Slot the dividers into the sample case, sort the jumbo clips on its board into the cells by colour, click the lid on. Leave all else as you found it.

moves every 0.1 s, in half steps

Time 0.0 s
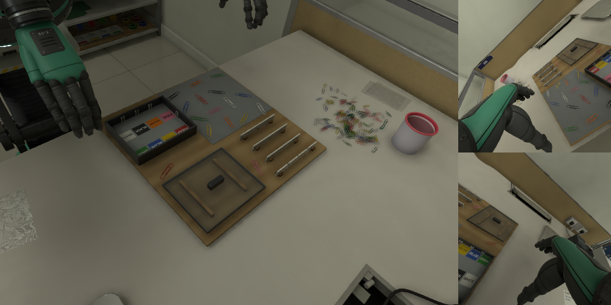C549 R447600356500600500565500424096t515488623i521606624m504606625r487607622l472604602e367556318 L516597453500600500436500577096t515512623i521394624m504394625r487393622l472396602e459606516

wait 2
Li501500500r500511501l500502501
Li502500500m501500500r500542494l502524507
Lm502500500r502564467l506554496
Li502500500m502500500r503552448l507562468
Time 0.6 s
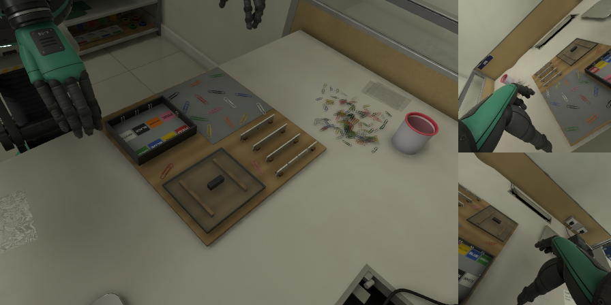C549 R447600356500600500565500424096t515488623i521606624m504606625r487607622l472604602e367556318 L516597453500600500436500577096t515512623i523395624m505394625r488436614l474422609e459606516

Lr502525456l504538454
Ll502512463
Lr500500495l500499483
Li500502501r500499495l501500494
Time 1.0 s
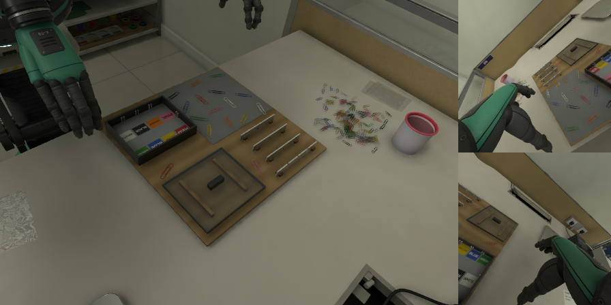C549 R447600356500600500565500424096t515488623i521606624m504606625r487607622l472604602e367556318 L516597453500600500436500577096t515512623i524395624m506394625r490461570l479461562e459606516

L506504492t500494501i500509501m500506500
L517512477t500489501i500514501m500512500
L532524453t500489501i500512500m500512500
L546534430t500487500i500510499m500512500
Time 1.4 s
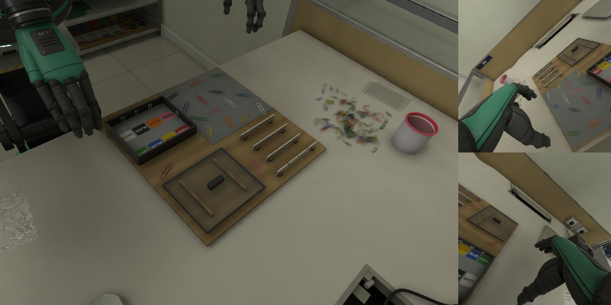C549 R447600356500600500565500424096t515488623i521606624m504606625r487607622l472604602e367556318 L518599450500600500436500577085t515504624i524406626m506402625r490460567l479461560e462604516

L558542413500498500500t500487500i500511500m500512500
L565548403t500487500i500512500m500512500
L569550401499496497500t500487500i500513500m500512500e568436479
L569550401t500489500i500512500m500512500
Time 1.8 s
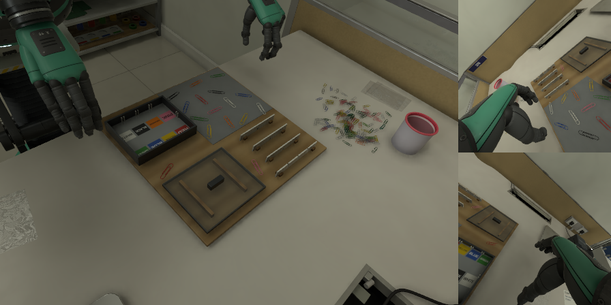C549 R447600356500600500565500424096t515488623i521606624m504606625r487607622l472604602e367557318 L531609430499600501435499576052t515487624i524422625m506419625r490460567l479461559e474594513

L567550400499496497500t500490500i500512500m500512500
L568550398t500491500i500511500m500512500
L568550398499496497500t500491500i500505500m500511500
L569550401t500491500i500504500m500505500
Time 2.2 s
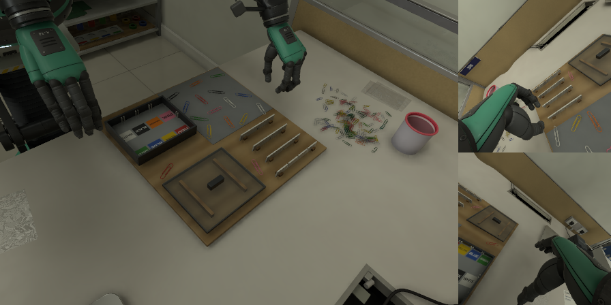C549 R447600356500600500565500424096t515488623i521606624m504606625r487607622l472604602e367557318 L544620410499600501434499575026t515476624i524435625m506433626r490460567l479461559e489574502

L569550401497496496500t500497500m500504500
L569552401496496498500t500496500e552418372
L562552404496496498500t500494498i499504499m500505498r500500499e544458367
L556548412t500498500i500501500m500501500e533490377
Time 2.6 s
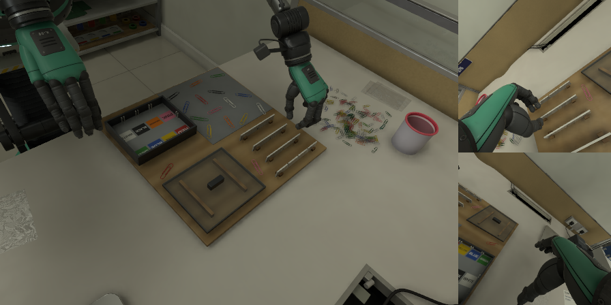C549 R447600356500600500565500424096t515488623i521606624m504606625r487607622l472604602e367556318 L557630391499600501432499573017t515469624i524437625m506438625r490460566l479461559e499557477

Re501506498 L542540434m500499500e520508407
L528530456498498499500
L514520478i500499500
hold
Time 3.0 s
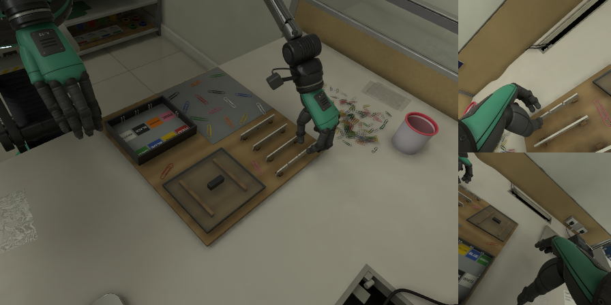C549 R447600356500600500565500424096t515488623i521606624m504606625r487607622l472604602e367557318 L564637381499600501431499572017t515469624i524438625m506437625r490460566l479461559e502558463

hold
hold
hold
L499516502t500497500i500502500m500502500
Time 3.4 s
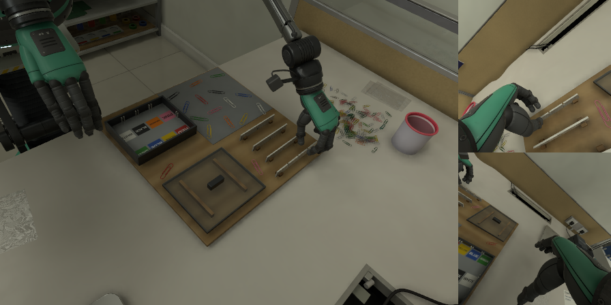C549 R447600356500600500565500424096t515488623i521606624m504606625r487607622l472604602e367557318 L564638381500600500431500572017t515469624i524437625m506437625r490460566l479461559e502559463

L498532504t500495499
L497538505498498499500t500498500
L498526504t500497499i500501499
L499512502t500501500i500501500
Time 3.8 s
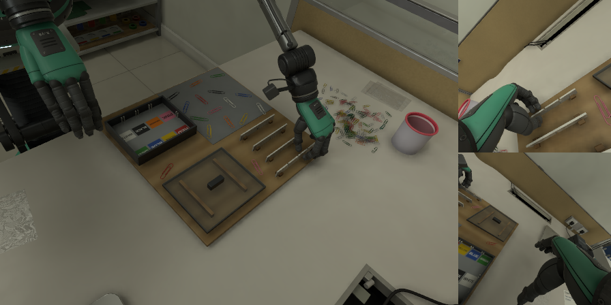C549 R447600356500600500565500424096t515488623i521606624m504606625r487607622l472604602e367557318 L563644381500600499430500572011t515466624i524440625m506439625r490460566l479461559e502560462

hold
hold
hold
Lt500496500i499504499m499504498
hold
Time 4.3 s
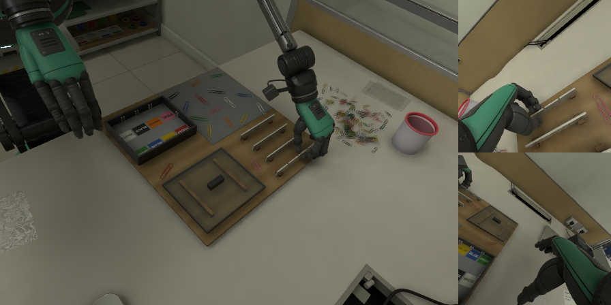C549 R447600356500600500565500424096t515488623i521606624m504606625r487607622l472604602e367557318 L564644381500600499430500572009t515465624i523442625m505441624r490460566l479461559e503561462

Lt500495499i499504498m499504498
Lt501494499i499504499m499503499
Lt501494499i499504499m499503499
Lt501495499i499504498m500503499
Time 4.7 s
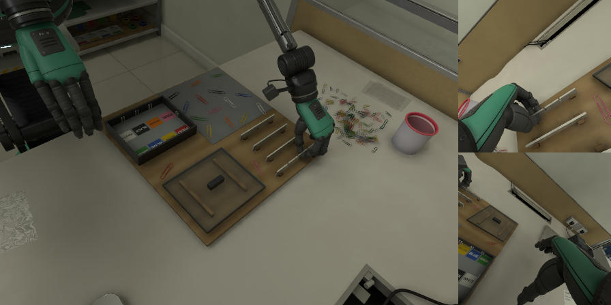C549 R447600356500600500565500424096t515488623i521606624m504606625r487607622l472604602e367557318 L564644381500600499430500572001t515460624i522445624m504444623r490460566l479461559e503561462

Lt501494499m500503499
Lt501493498i499504498m500503499
Lm500504498
hold
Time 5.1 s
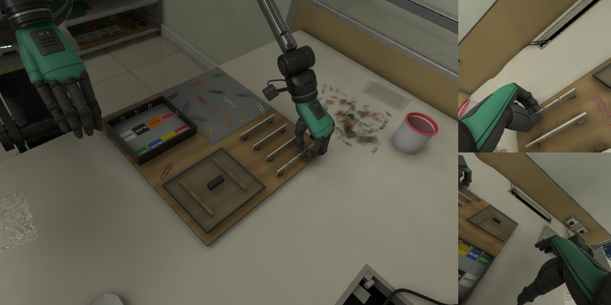C549 R447600356500600500565500424096t515488623i521606624m504606625r487607622l472604602e367557318 L564644381500600499430500572000t515460624i521446623m504445622r490460566l479461559e503561462

hold
L500484500i499504498
L500464500
L498436499
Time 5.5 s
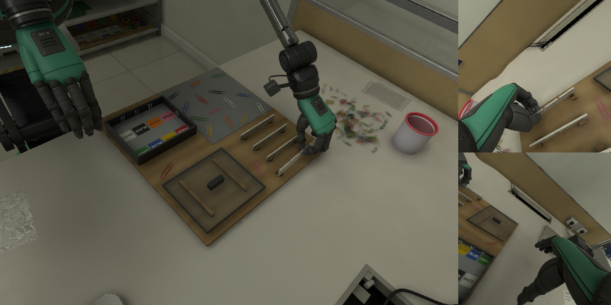C549 R447600356500600500565500424096t515488623i521606624m504606625r487607622l472604602e367557318 L564640381500600499430500572000t515460624i521446623m504446622r490460566l479461559e502560463

L498418499
L498408499
L500414500
L500432500
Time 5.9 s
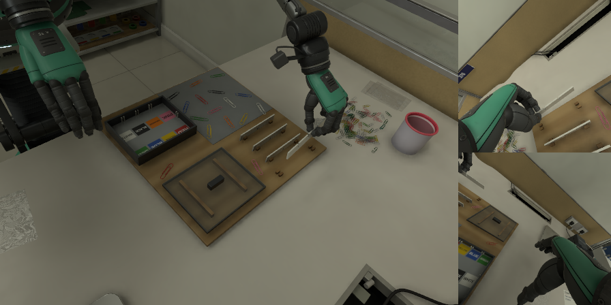C549 R447600356500600500565500424096t515488623i521606624m504606625r487607622l472604602e367557318 L564623381500600499430501572000t516460624i521446623m504446622r490460566l479461559e501554467

L500454500
L500476500
L500490500
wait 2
L497500501
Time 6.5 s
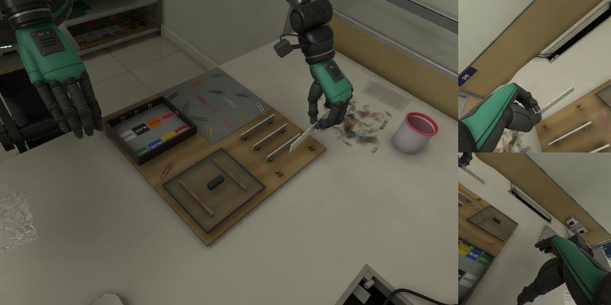C549 R447600356500600500565500424096t515488623i521606624m504606625r487607622l472604602e367557318 L564619381500600500430500572000t516460624i521446623m504446622r490460566l479461559e500553468

L492502498502504501500
L484504496502512501500
L472506492500520500500
L462508491501528498500
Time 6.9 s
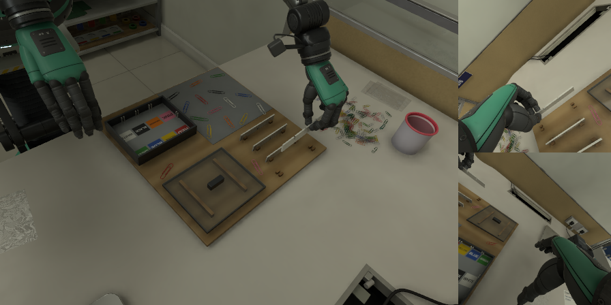C549 R447600356500600500565500424096t515488623i521606624m504606625r487607622l472604602e367557318 L560620380500600500438500578000t516460624i521446623m504446622r490460566l479461559e500553468

L452510488501534498500
L446512487501540498500
L440512489500546500500
L435512490500552500500
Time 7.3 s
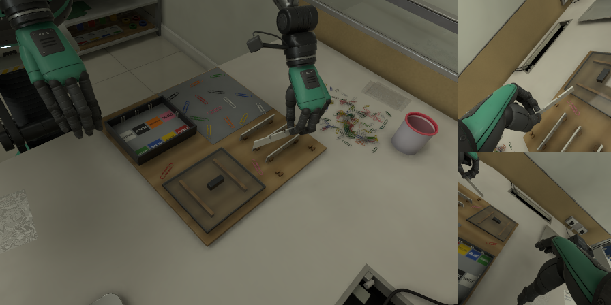C549 R447600356500600500565500424096t515488623i521606624m504606625r487607622l472604602e367557318 L549622378501600501463500593000t516460624i521446623m504446622r490460566l479461559e500556472

L430510490501556498500
L426510490501560498500
L422508493501564498500
L420508494501570498500e502508501
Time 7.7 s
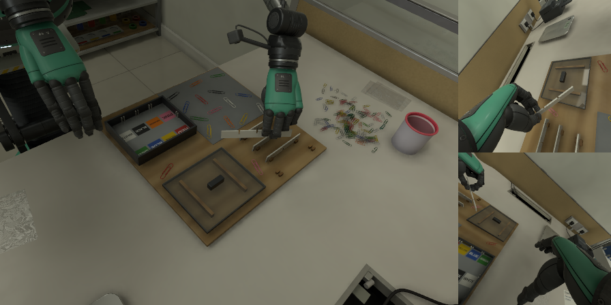C549 R447600356500600500565500424096t515488623i521606624m504606625r487607622l472604602e367557318 L534624376504600500504500600000t516460624i521446623m504446622r490460566l479461559e501559474

L416506496499576497500e502504492
L412504499498582499500
L407502500500590500500
L402500502501598498500
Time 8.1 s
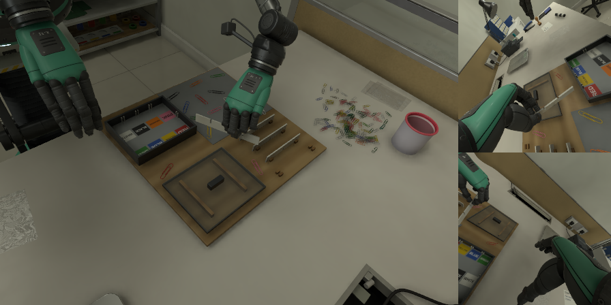C549 R447600357500600500565500424096t515488623i521606624m504606625r487607622l472604602e367557318 L516624376505600497558500581000t516460624i521446623m504446622r490460566l479461559e501560472

L398496505499604497500
L394494507498608499500e505488453
L392492511497612501500e503482443
L392488515497612501500e501478439
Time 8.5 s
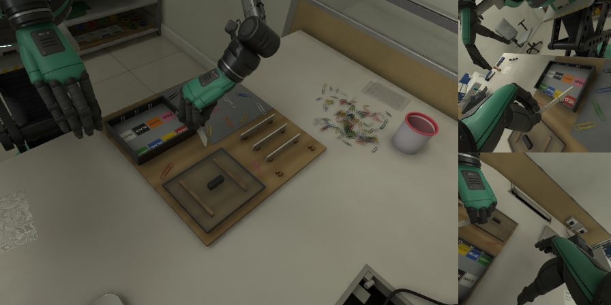C549 R447600356500600500565500424096t515488623i521606624m504606625r487607622l472604602e367557318 L498624378503600492596500529000t516460624i521446623m504446622r490460566l479461559e502558464

L395488519497610501500e497474442
L400484522498606499500e494470443
L408484524498598499500e491472445
L419484525499586502500e489472456
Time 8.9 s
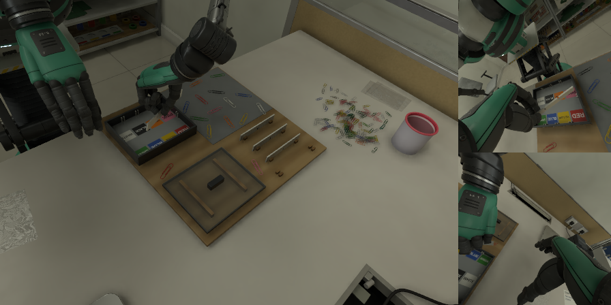C549 R447600356500600500565500424096t515488623i521606624m504606625r487607622l472604602e367557318 L475620383495599490587499451000t516460624i521446623m504446622r490460566l479461559e501553453

L435484524499570502500e489474465
L450486521502554501500e489476469
L467490514502536501500
L483494507500518500500
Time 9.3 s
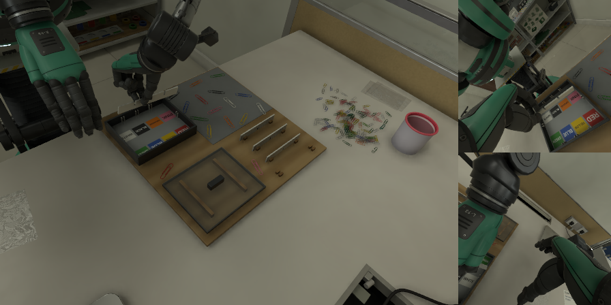C549 R447600356500600500565500424096t515488623i521606624m504606625r487607622l472604602e367557318 L466618387491599492566500425000t516460624i521446623m504446622r490460566l479461559e499548447

hold
L500500500500500500500
hold
hold
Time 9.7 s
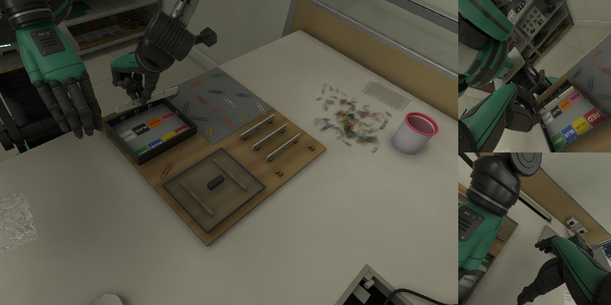C549 R447600356500600500565500424096t515488623i521606624m504606625r487607622l472604602e367557318 L466618387491599492565500424000t516460624i521446623m504446622r490460566l479461559e499548447

L500508500
L499520502
L498544504502500501500
L495562504
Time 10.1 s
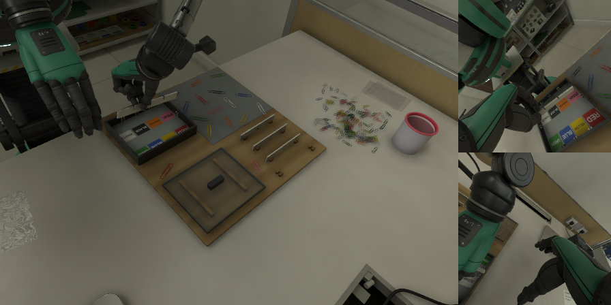C549 R447600356500600500565500424096t515488623i521606624m504606625r487607622l472604602e367557318 L466624387491599493565501424000t516460624i521446623m504446622r490460566l479461559e499550446

L496560503
L497540501
L499518502500500500500
hold
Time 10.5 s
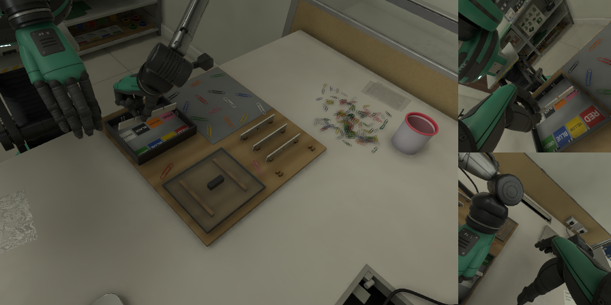C549 R447600356500600500565500424096t515488623i521606624m504606625r487607622l472604602e367557318 L465631388490599493565501424000t516460624i521446623m504446622r490460566l479461559e500553444

L500500500
hold
hold
hold
L501504503492500489500
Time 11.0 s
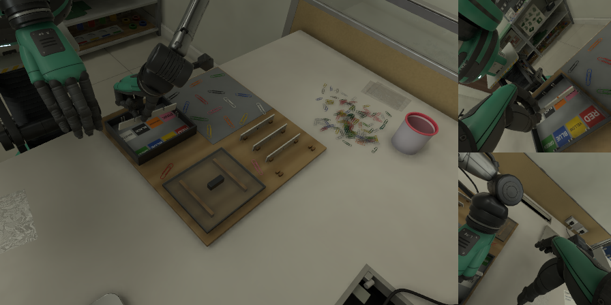C549 R447600356500600500565500424096t515488623i521606624m504606625r487607622l472604602e367557318 L465631387491599493565501424000t516460624i521446623m504446622r490460566l479461559e500553444

L503510504486500479500
L503512504489500483500
L502508501
L502508501
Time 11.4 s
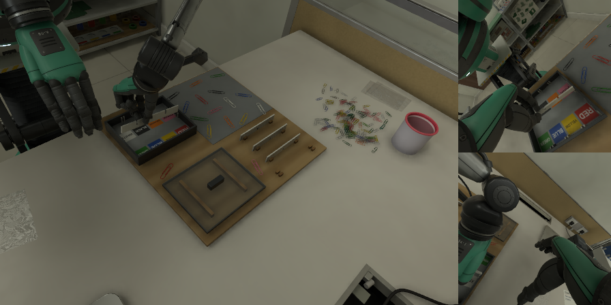C549 R447600356500600500565500424096t515488623i521606624m504606625r487607622l472604602e367557318 L466634388500599486565490425000t516460624i521446623m504446622r490460566l479461559e500552446

L500510500
L499508502
L496504503
L496502503
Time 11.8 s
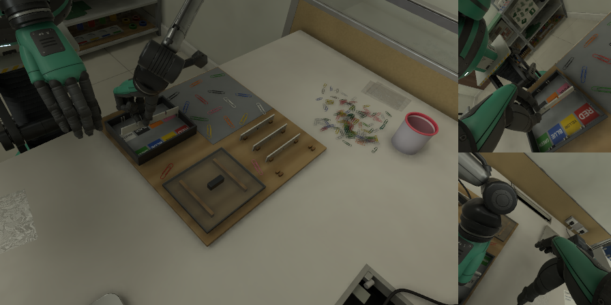C549 R447600356500600500565500424096t515488623i521606624m504606625r487607622l472604602e367557318 L466635388500599487565490425000t516460624i521446623m504446622r490460566l479461559e500552446

L496502503
L498502504
L498502504
L500502500
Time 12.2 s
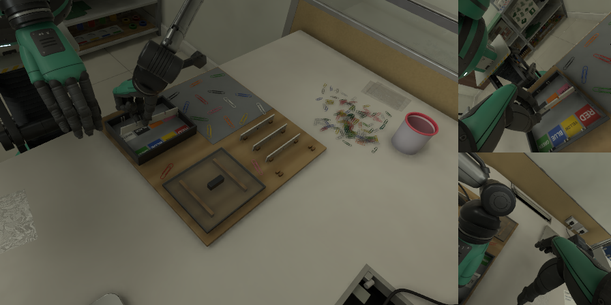C549 R447600356500600500565500424096t515488623i521606624m504606625r487607622l472604602e367557318 L466636388500599487565490425000t516460624i521446623m504446622r490460566l479461559e500553446

L503502499
hold
hold
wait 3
L498502499503500495500
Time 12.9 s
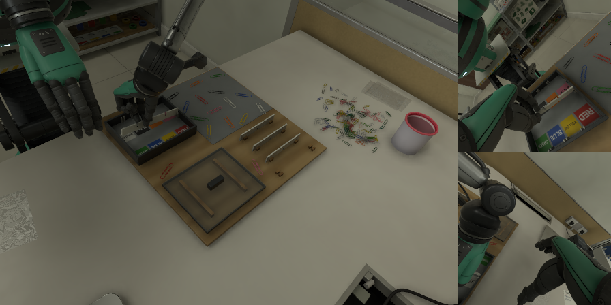C549 R447600356500600500565500424096t515488623i521606624m504606625r487607622l472604602e367557318 L466636388500599487565490425000t516460624i521446623m504446622r490460566l479461559e500553446

L498504499506500492500
L498504499506500492500
L498504499506498494500
L499504497506498494500
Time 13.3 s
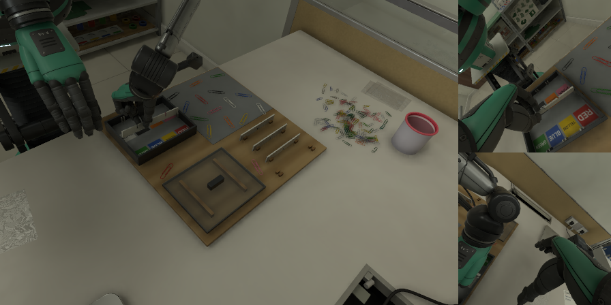C549 R447600356500600500565500424096t515488623i521606624m504606625r487607622l472604602e367557318 L466637388505599491565490425000t516460624i521446623m504446622r490460566l479461559e499552443

L499506497506500494500
L498506499505500496500
L497504501504500497500
L497502501504502497500
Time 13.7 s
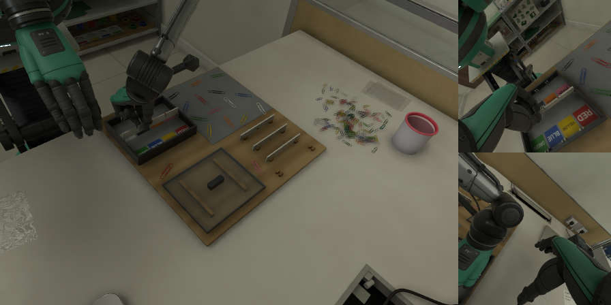C549 R447600356500600500565500424096t515488623i521606624m504606625r487607622l472604602e367557318 L466638388508599494564490424000t516460624i521446623m504446622r490460566l479461559e498552440

hold
L497500501
L497500501500502500500
hold
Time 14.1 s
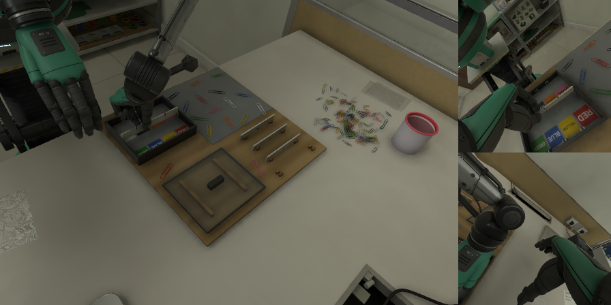C549 R447600356500600500565500424096t515488623i521606624m504606625r487607622l472604602e367557318 L465638388509599495563490423000t516460624i521446623m504446622r490460566l479461559e498552439

L500500500501500498500
L501500498501498498500
hold
L500500500500498500500
hold
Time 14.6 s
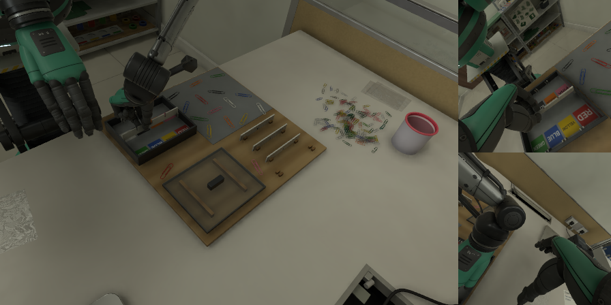C549 R447600356500600500565500424096t515488623i521606624m504606625r487607622l472604602e367557318 L466639388510599495564490424000t516460624i521446623m504446622r490460566l479461559e498552438

L499500502500500500500
hold
hold
hold
L500504500
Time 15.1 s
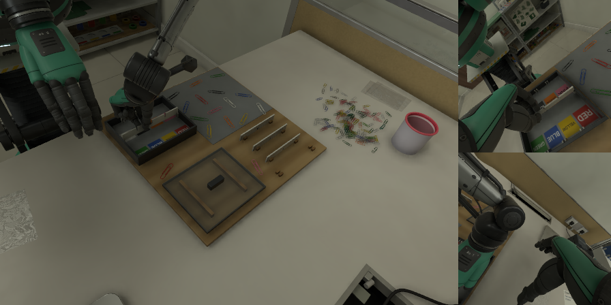C549 R447600356500600500565500424096t515488623i521606624m504606625r487607622l472604602e367557318 L466639388510599495564490424000t516460624i521446623m504446622r490460566l479461559e498552438

L500510500498500499500
L500514500
L499514502
L499510502
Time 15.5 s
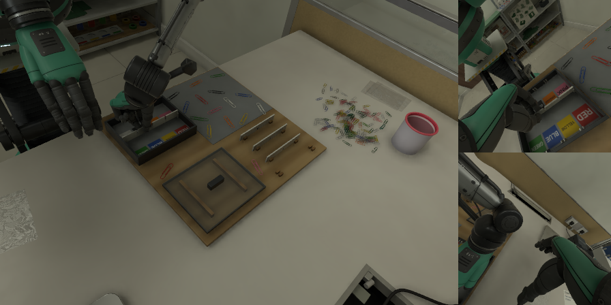C549 R447600356500600500565500424096t515488623i521606624m504606625r487607622l472604602e367557318 L466641388510599494564489424000t516460624i521446623m504446622r490460566l479461559e498553438

hold
L498500499
hold
hold
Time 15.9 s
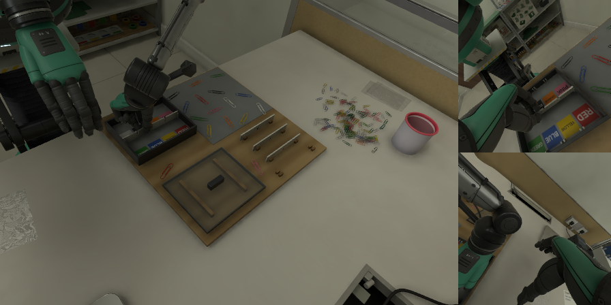C549 R447600356500600500565500424096t515488623i521606624m504606625r487607622l472604602e367557318 L465642388510599495564489424000t516460624i521446623m504446622r490460566l479461559e498553437

hold
Lt500497499i500502499m500501499
Lt499500500i500501500m500501500
Lt500501500i500499500m500499500
Lt500502500i500498500m500498500
Lt500502500i500497500m500497500
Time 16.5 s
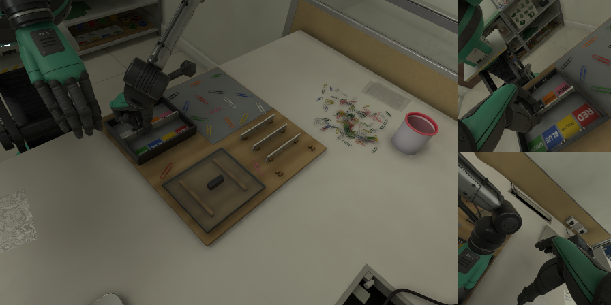C549 R447600356500600500565500424096t515488623i521606624m504606625r487607622l472604602e367557318 L465642388510599495564489424003t515462624i521444623m504445622r490460566l479461559e498553437

Lt500503500i500497500m500497500
Lt500505500i500497501m500497501
Lt500505500i502497501m501497502
Lt500504500i502497501m502496502
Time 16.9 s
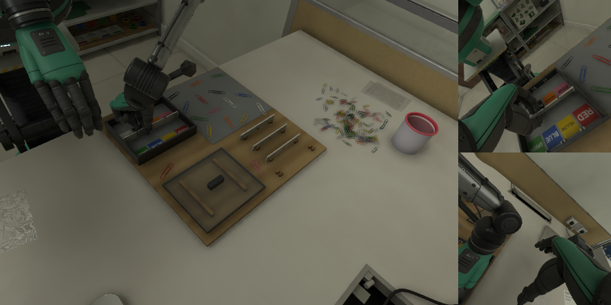C549 R447600356500600500565500424096t515488623i521606624m504606625r487607622l472604602e367557318 L465642388510599494564489424011t515467624i522440624m505441623r490460566l479461559e498553437

Li502498501m502496502
Li501498501
Lt500501500
hold
L500498500
L500490500
